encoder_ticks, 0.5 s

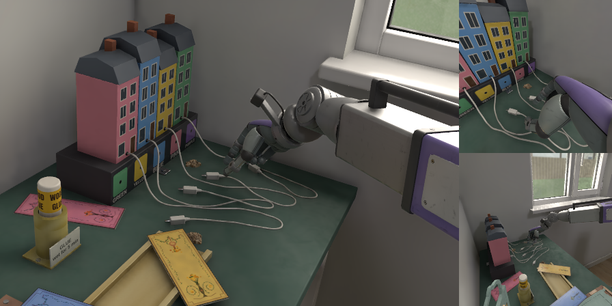R joints 39 80 135 22 -38 22, 685 -402 71, 47 34 -82, 50 -86 -8, 13, tips 15 25 122, 15 70 123, 6 36 87, -9 31 78, -19 32 70. Torso joints 641. Base. Camera 292 383 551, 40 -79 -46, -86 -50 11
2490,2963,135,2300,1613,2297,13,15,25,122,15,70,123,6,36,87,-9,31,78,-19,32,70,641,0,0,2048

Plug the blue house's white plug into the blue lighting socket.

2490,2963,135,2301,1613,2297,13,15,25,122,15,70,123,6,36,87,-9,31,77,-17,32,71,641,24,0,2048
